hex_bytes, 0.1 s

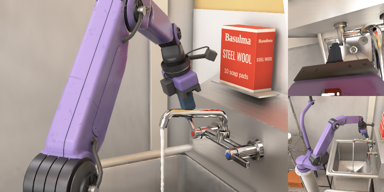R 113 291 964, 28 93 26, 40 13 -91, 0. Camera 1361, 0 25 97, 100 1 0

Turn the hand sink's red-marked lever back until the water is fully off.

7E27B683580180780BFFC
